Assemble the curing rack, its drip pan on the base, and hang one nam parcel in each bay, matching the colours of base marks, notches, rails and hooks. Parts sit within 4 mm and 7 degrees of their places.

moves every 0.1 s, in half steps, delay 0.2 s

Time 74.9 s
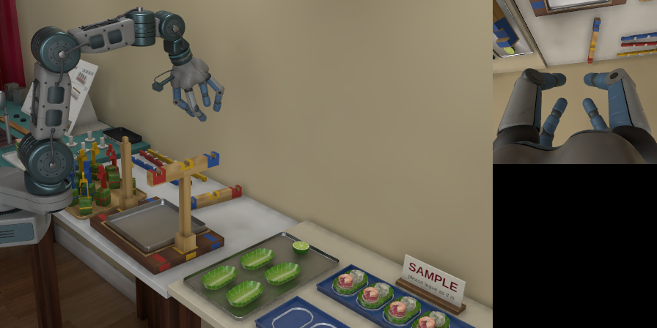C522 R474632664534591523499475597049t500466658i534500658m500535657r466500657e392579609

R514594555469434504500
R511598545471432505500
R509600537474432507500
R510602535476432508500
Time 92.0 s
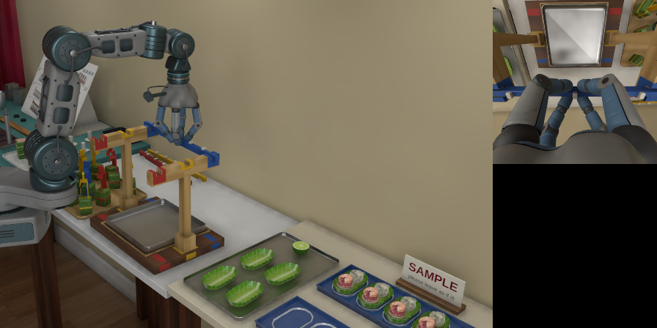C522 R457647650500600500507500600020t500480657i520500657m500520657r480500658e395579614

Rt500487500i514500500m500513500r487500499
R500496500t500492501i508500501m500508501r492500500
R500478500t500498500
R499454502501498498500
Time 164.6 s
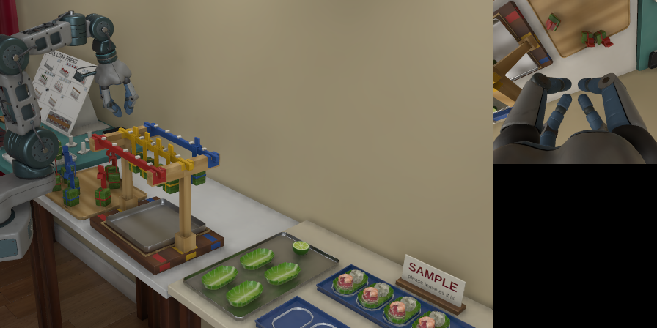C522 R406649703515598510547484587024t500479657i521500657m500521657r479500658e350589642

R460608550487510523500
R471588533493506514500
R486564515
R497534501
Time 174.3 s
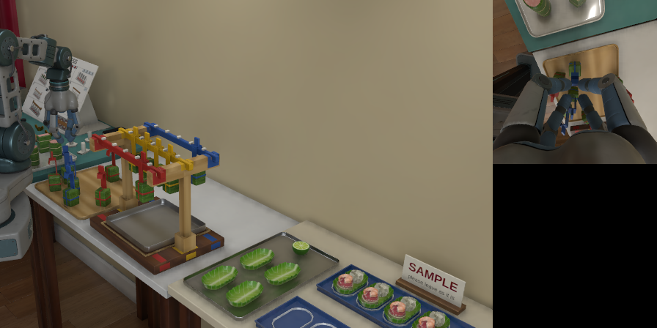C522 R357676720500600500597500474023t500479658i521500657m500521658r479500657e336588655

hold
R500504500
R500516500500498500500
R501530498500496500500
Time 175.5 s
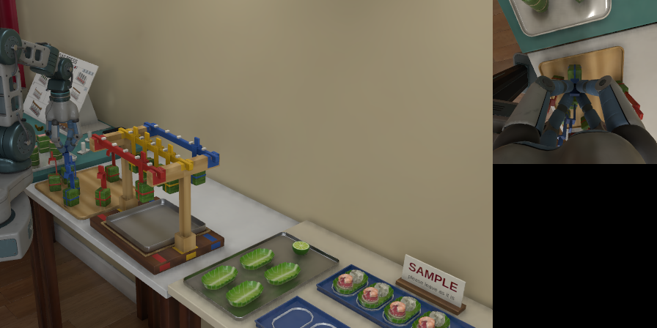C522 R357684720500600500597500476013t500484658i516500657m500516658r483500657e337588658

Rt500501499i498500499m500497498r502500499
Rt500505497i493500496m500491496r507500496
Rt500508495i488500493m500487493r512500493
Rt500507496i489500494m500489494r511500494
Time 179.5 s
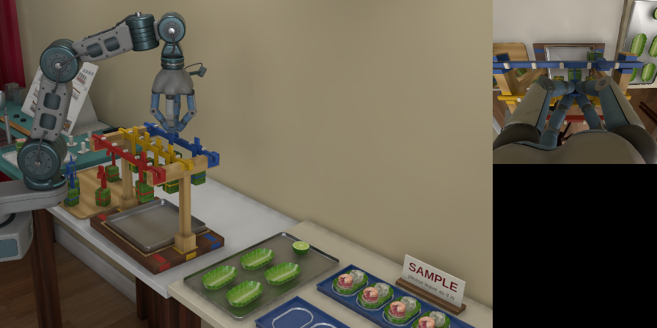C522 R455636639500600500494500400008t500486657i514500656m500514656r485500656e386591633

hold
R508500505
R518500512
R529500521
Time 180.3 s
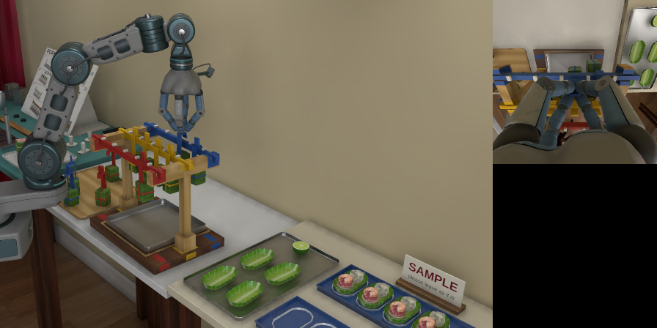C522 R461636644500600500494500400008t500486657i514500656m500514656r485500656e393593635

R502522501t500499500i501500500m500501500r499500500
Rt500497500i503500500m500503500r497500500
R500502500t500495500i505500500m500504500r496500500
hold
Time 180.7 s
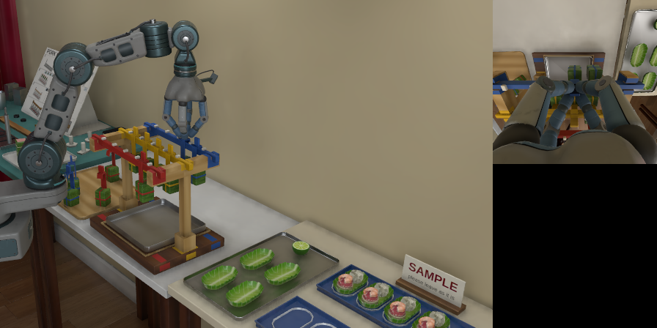C522 R462641644500600500494500400012t500485657i516500657m500516657r484500657e393593635

Rt500497500i502500500
R500496500t500498500i501500500m500502500
R500478500i501500501r498500501
R497454501t500498501i502500501m500502501
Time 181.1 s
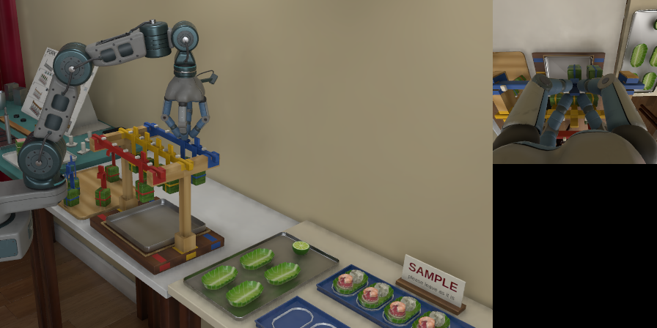C522 R462640645500600500494500400019t500480657i519500657m500519657r481500657e393593635

R488432504501494491500
R472420513502490482500
R436430535503486481500
R406452556505482482500
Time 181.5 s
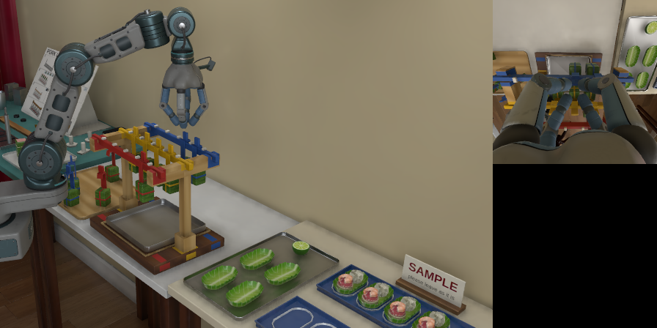C522 R460627646507600501498501400023t500479658i521500657m500521658r479500658e390592635

R389476563505482484500
R383492565505482489500
R386512564505482492500e380504483
R389530563505482492500e388514474
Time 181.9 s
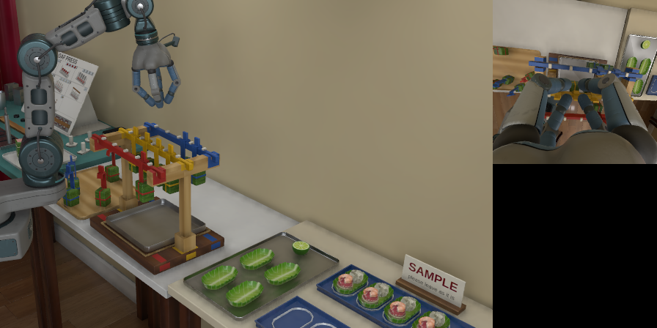C522 R437621658518598507511505401023t500479658i521500657m500521658r479500658e363588636

R398550557502482497500
R406570556497482505500
R419588550492482512500
R429600542489482517500e465506510
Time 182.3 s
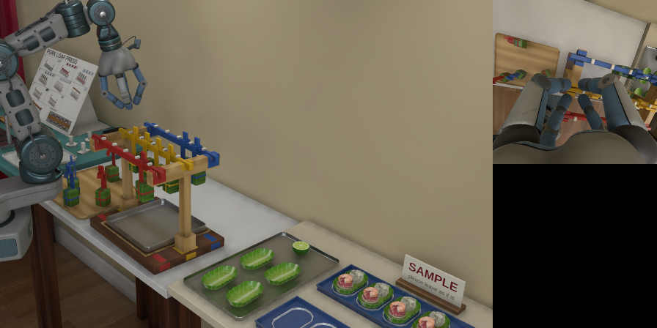C522 R415631670520597511524506403023t500479658i521500657m500521658r479500658e342592632

R441610535488482518500e487502508
R448616533488482518500
R453618529489482517500
R457612525493484514500
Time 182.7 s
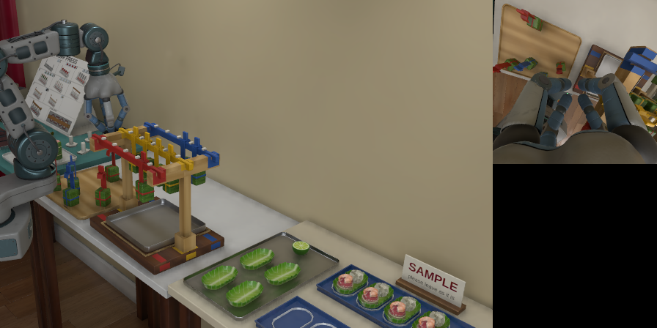C522 R401655678507600503537501407023t500479658i521500657m500521658r479500658e337593634

R472590517
R488562507501498503500
R497530501
R500510500
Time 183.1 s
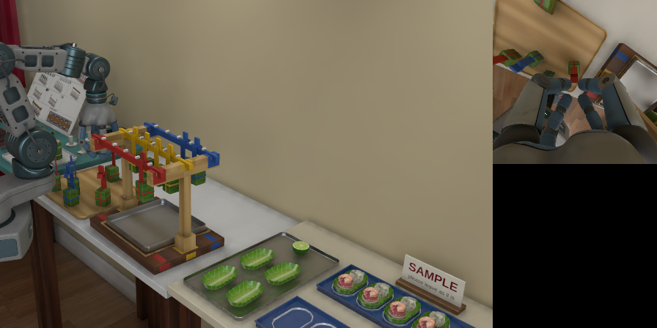C522 R394675681500600500543499410023t500479658i521500657m500521658r479500658e340591637

hold
hold
hold
hold
R500516500500498500500
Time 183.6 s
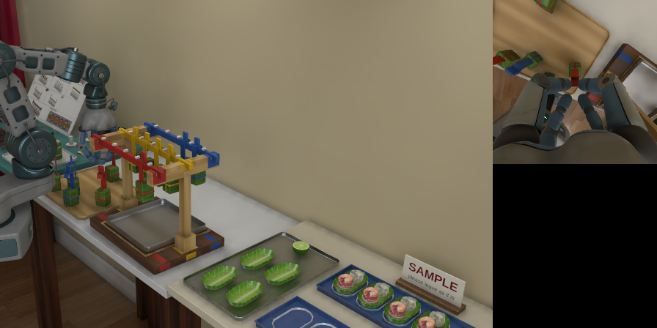C522 R394676681500600500543500410023t500479658i521500657m500521658r479500658e340591637

R502532501500496500500
R502536501
R500530500t500505500i495500500m500494500r505500500
R500518500
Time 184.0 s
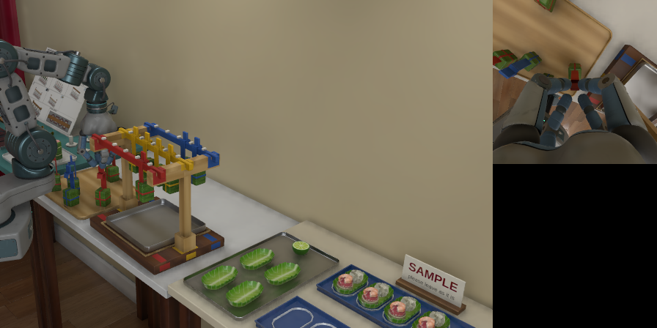C522 R395681681500600500545500411023t500479658i521500657m500521658r479500658e342590638

R500508500t500506500i495500500r505500500
Rt500503498i496500498m500495498r505500498
Rt500506497i492500496m500491496r509500496
Rt500501500i499500500m500499500r501500500
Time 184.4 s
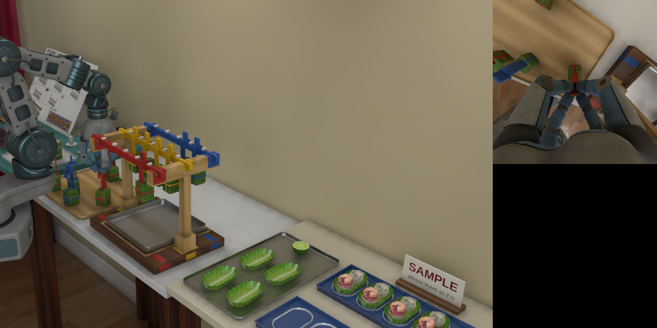C522 R395684681500600500545500411013t500484658i516500658m500516658r484500658e343590639

Rt500499500m500499499
Rt500502499i495500498m500495498r505500498
Rt500506497i490500495m500490495r510500495
R500496500t500507497i488500494m500488494r512500494
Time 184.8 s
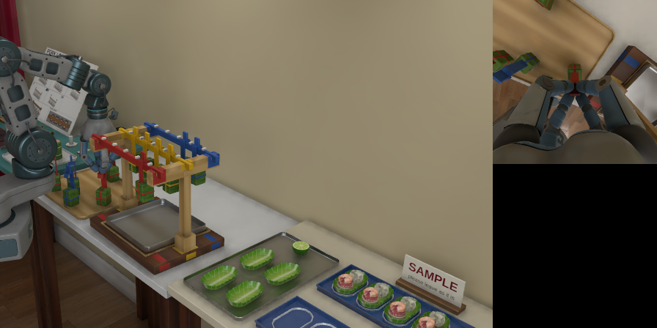C522 R394684681500600500545500411012t500484657i516500657m500515657r484500658e343590639

R498476499t500507497i489500494r511500494
R500450500500498500500t500506497
R501420498500486500500
R501398498499470502500
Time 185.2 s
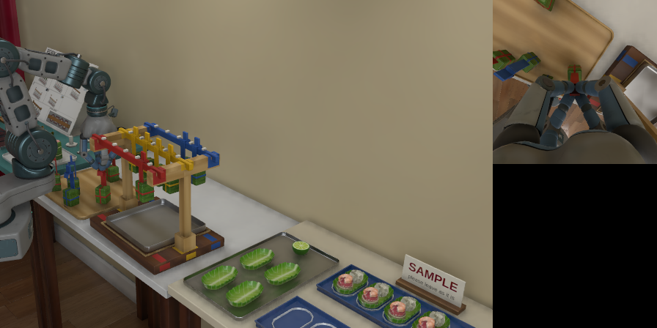C522 R394678681501600500545500411009t500486656i514500657m500514657r486500657e341591637

R500390500499450502500
R499396497499432502500
R495406482499424502500
R490416460499422502500e507508459
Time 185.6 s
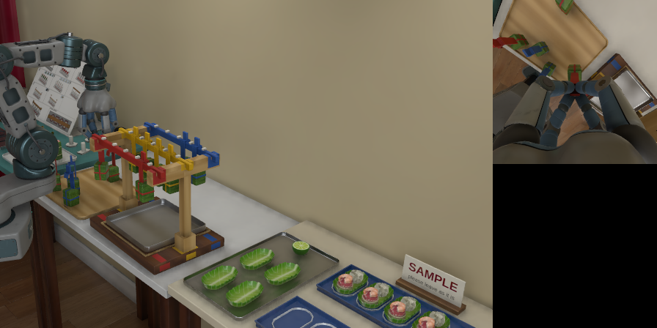C522 R394656681500600500573500431009t500486656i514500656m500514657r486500657e340592633

R483438434500422500500
R479462415500424500500
R476476405499424502500
R478482402499422502500
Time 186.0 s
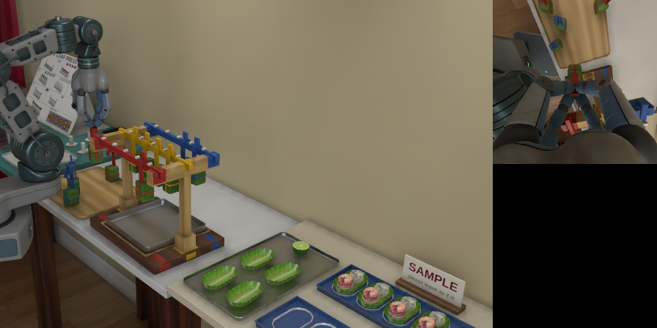C522 R392644671501600501597499474009t500486656i514500656m500514657r486500657e340594625

R485486399497422501500
R495486399497422501500
R514486402497422501500
R535488406497424501500
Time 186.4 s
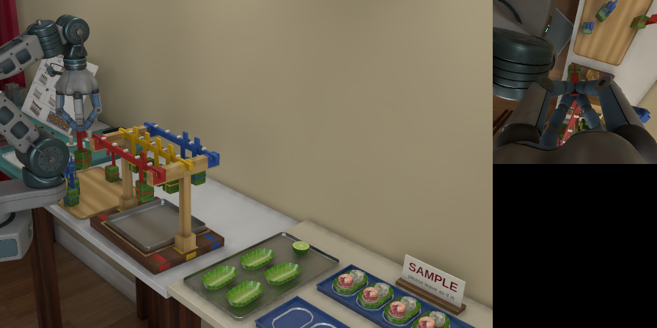C522 R389639647501600501593499537009t500486656i514500656m500514657r486500657e336602606

R553492413497424501500
R564494420497422501500
R569494423497422501500
R571494425498424499500
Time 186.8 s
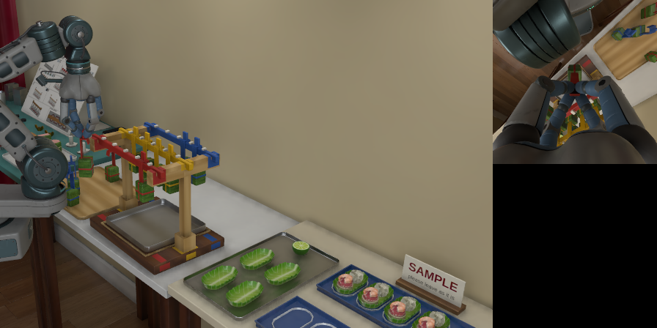C522 R400637629500600501559500581009t500486656i514500656m500514657r486500657e340598597

R574494424498430499500
R576494428498440499500
R570498448499462497500
R556500470
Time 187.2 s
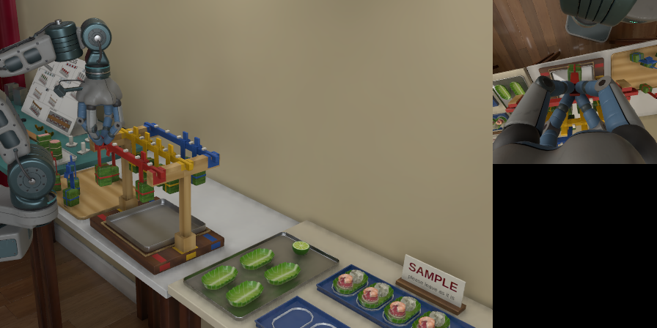C522 R413636616499600500517500598009t500486656i514500656m500514657r486500657e347593595

R532500488
R512500496
hold
hold
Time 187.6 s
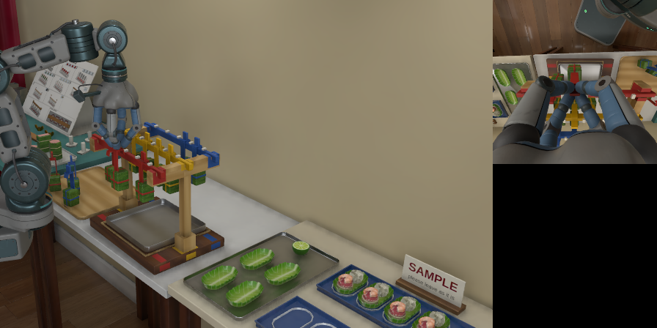C522 R423636611500600500506500600009t500486656i514500656m500514657r486500657e355590596

R508500505
R517500514500502500500
R526502522
R530504527500502500500
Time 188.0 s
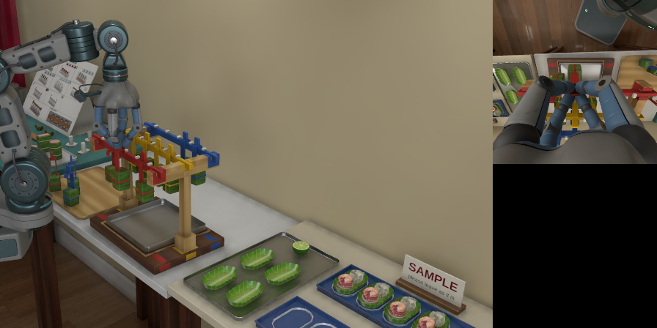C522 R424636611500600500506500600009t500486656i514500656m500514657r486500657e355590596

R526512522
R517522514t500504498i492500496m500492496r508500496
R506526506t500501500i497500499m500497499r503500499
R502522501t500499500i501500500m500501500r499500500
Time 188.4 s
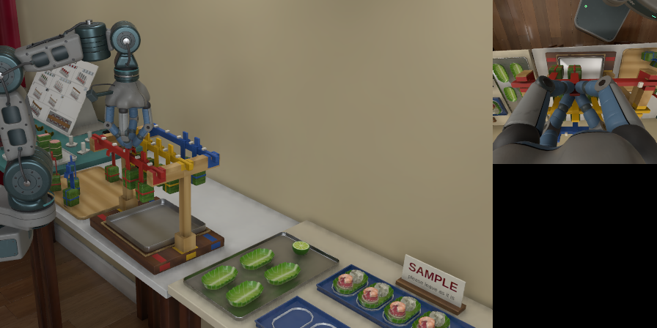C522 R430638616500600500508500600009t500486656i514500656m500514657r486500657e361589599

R500512500t500497500i503500500m500503500r497500500
Rt500496500i504500500m500504500r496500500
hold
Rt500498500m500504500r497500500
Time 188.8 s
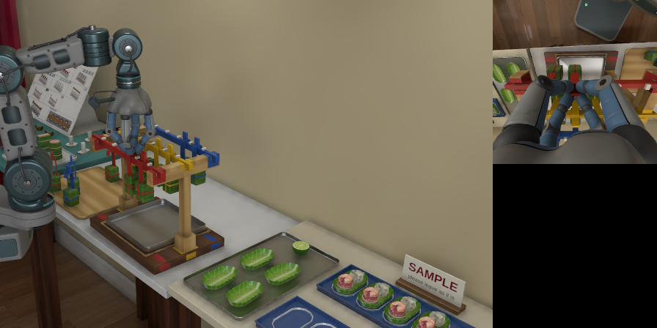C522 R430641617500600500508500600014t500483657i517500657m500516657r483500657e361589599

R500496500t500498500i502500500m500503500r497500500
R500476500i502500500
R500448500m500502500r498500500
R499412502504504491500
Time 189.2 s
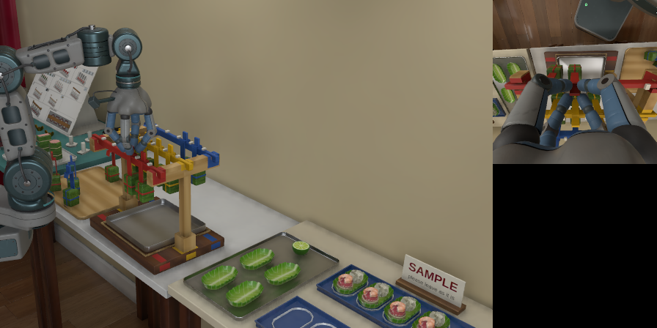C522 R430639617500600500508500600021t500480657i520500657m500520657r480500657e361589599

R493384507508506481500
R476376525509508475500
R461388549512508474500
R443414575515508484500t500499500
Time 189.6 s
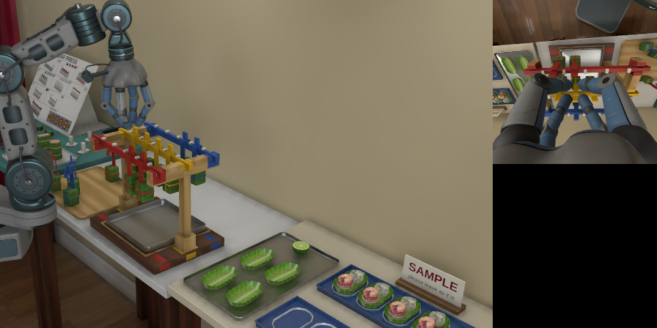C522 R429620618510599504510495599022t500479657i521500657m500521657r479500657e361589600

R430440595519508493500
R425468606523506498500
R420486610525506502500
R419500609526506505500
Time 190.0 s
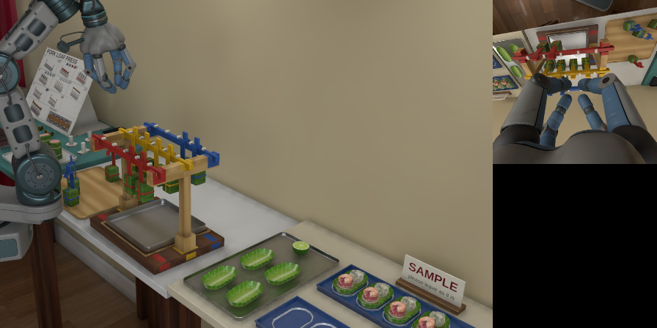C522 R414603637521596517516480597023t500479657i521500657m500521657r479500657e355591603

R420510610526504505500
R421526609526504505500
R422542604523506508500
R428562599511506509500
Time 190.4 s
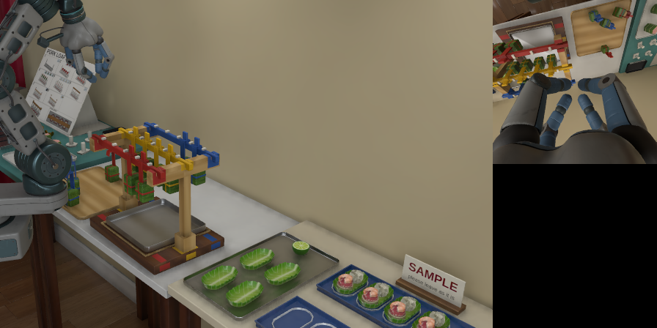C522 R399604657520593531520466592023t500479657i521500657m500521657r479500657e350595604

R435578591497506512500
R443596583486506515500
R451608571480508516500
R459618559478508515500
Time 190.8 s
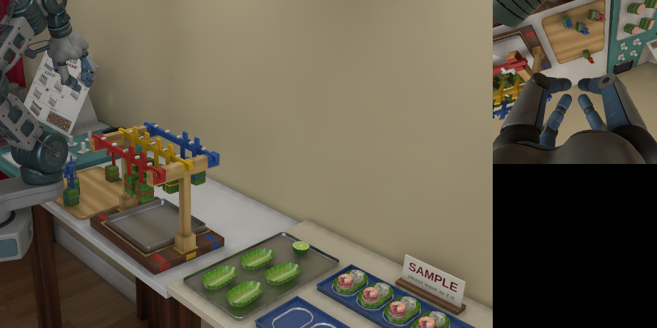C522 R382621679514594531528466590023t500479657i521500657m500521657r479500657e343601608

R463624552477508513500
R467626550477508513500e530476534
R467626550477508513500e560466537
R468626546478508512500e551464553
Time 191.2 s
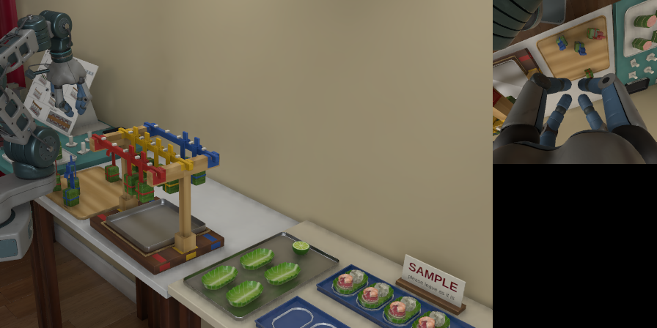C522 R374647690506599513537485592023t500479657i521500657m500521657r479500657e342598617

R468622541482506510500
R477598528491504506500
R488568511
R496536499502500501500
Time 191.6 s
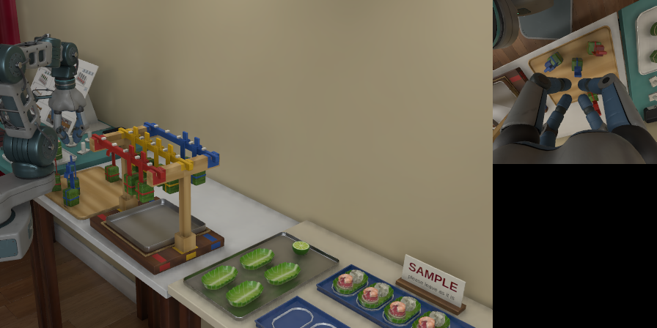C522 R368669697501600500541500591023t500479657i521500657m500521657r479500657e349592627

hold
hold
hold
R500518500
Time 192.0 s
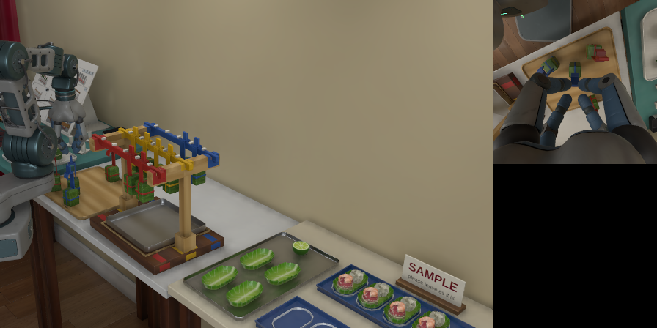C522 R367676698500600500541500591023t500479657i521500657m500521657r479500657e350591631

R500534500500502500500
R500536500
R501530498t500504500i496500500m500496500r504500500
R500520500
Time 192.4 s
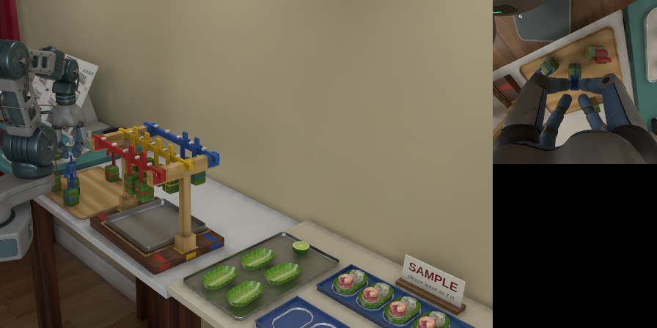C522 R367681698500600500542500591023t500479657i521500657m500521657r479500657e350591633

R500508500m500496500r504500500
Rt500504500i497500500m500496500r504500500
Rt500502499i496500498m500496498r504500498
Rt500502500i498500500m500498500r502500500
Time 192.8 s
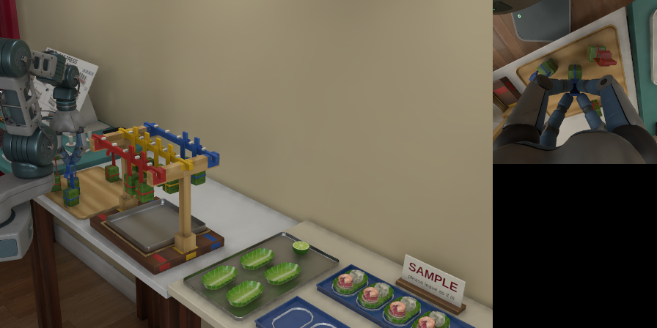C522 R367684698500600500542500591015t500483657i517500657m500517657r483500657e350590634

Rt500501499i497500498m500496498r504500498
Rt500504498i493500497m500493497r507500497
Rt500506496i489500494m500489494r511500494
R500496500t500506497i490500495m500490495r510500495
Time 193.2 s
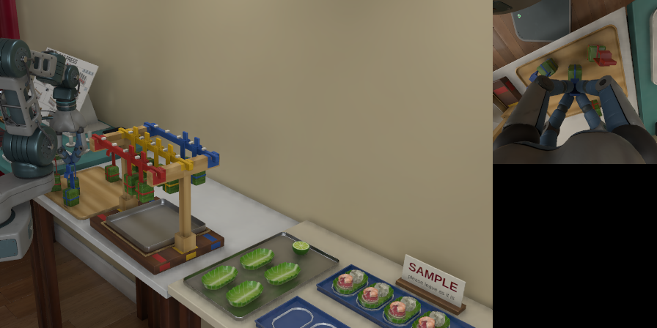C522 R367684698500600500542500591012t500484657i516500657m500516657r485500657e350590634

R500476500
R500450500500502500500
R501414496503514499500
R498384492507530500500
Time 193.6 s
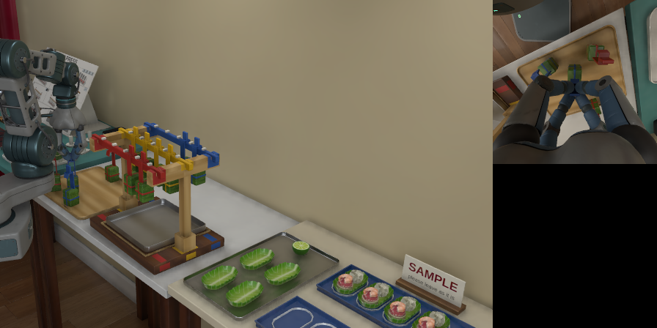C522 R367679698500600500543500591010t500485656i514500656m500514656r486500656e350591632

R494370487513550499500
R497372483514566500500
R499384483515566503500
R506398480514562504500e573494455
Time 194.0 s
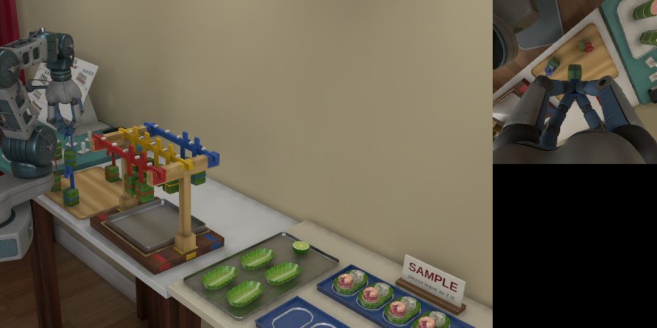C522 R366653696502600509570492571010t500485656i514500656m500514656r486500656e345595622

R513402477516562505500e571492458
R521394471519566508500e544498466
R533390464519572510500
R553398456514574512500
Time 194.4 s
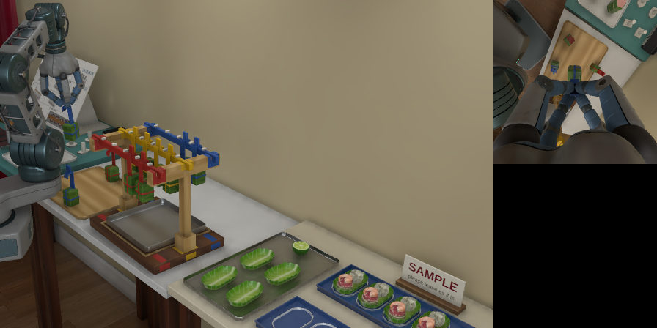C522 R370630691505598519595489531010t500485656i514500656m500514656r486500656e356595613

R574416453510576511500
R592442451504576508500
R602464447503576507500
R606484445503578507500
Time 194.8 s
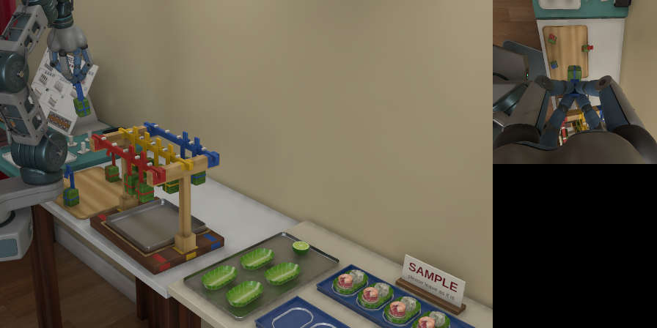C522 R384612682509597524597497476010t500485656i514500656m500514656r486500656e354593615

R608496444503578507500
R609502443504576505500
R609502440505576503500
R605500430506576502500
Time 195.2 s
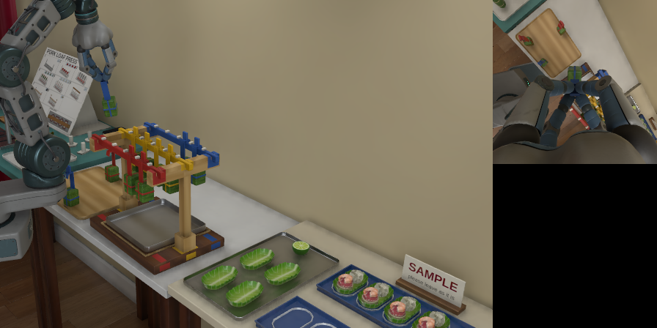C522 R407610671515597520570504428010t500485656i514500656m500514656r486500656e355591620

R599502422508576503500e530492513
R592504414507578504500e533494505
R585516415506570506500e536494507
R576538435500550512500i491499496r508499496e544496510
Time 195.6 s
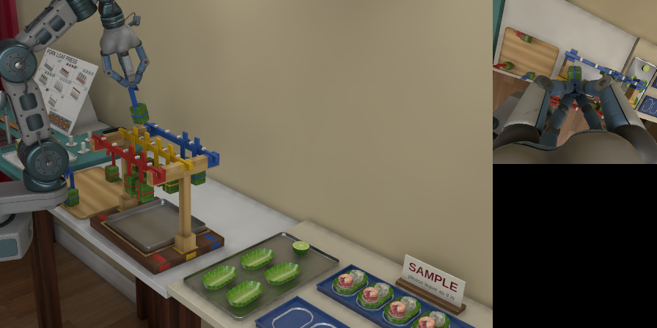C522 R428610656520597515521511403010t500485656i514500656m500514656r486500656e361589623

R567562460492530519500
R557590490485514526500
R542600509484504528500
R525584514489500521500i491499496r508499496
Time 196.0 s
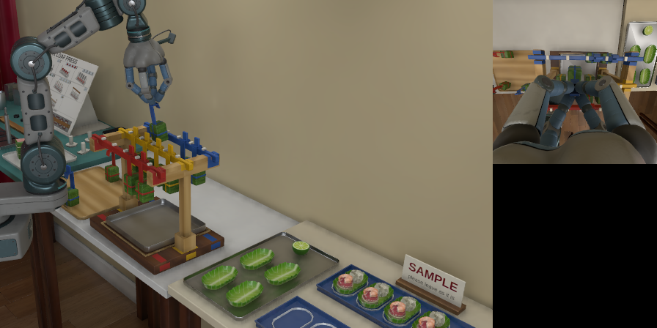C522 R442623647510599506494507400010t500485656i514500656m500514656r486500656e373588627

R512556508493500510500i491499495r508499496
R503524502i491499495r508499496
Ri491499495r508499496
Ri491499496r508499496
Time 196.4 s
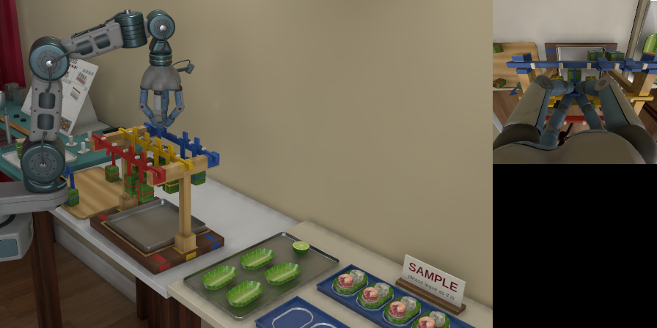C522 R446636649500600500494500400010t500485656i514500656m500514656r486500656e379589630

Ri491498496r508498496
R505500503i491498496r508498496
R517500511500498500500i491498495r508498496
R527502520500496500500i491498495r508498496
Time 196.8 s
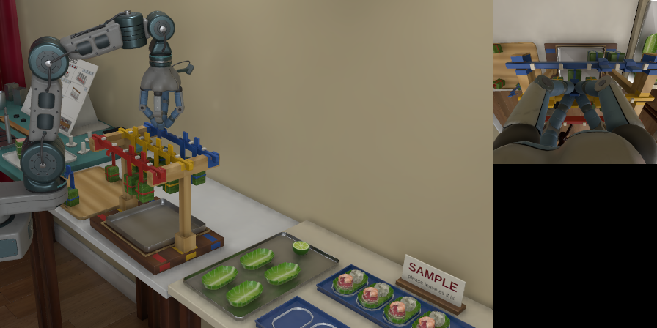C522 R446636649500600500494500400010t500485656i514500656m500514656r486500656e379589630

R533508526500496500500i491498495r508498496
R530516524500496500500t500503499i495499498m500495498r505499498
R517526514t500501500i499500500m500499500r501500500
R505524503t500498500i502500500m500502500r498500500
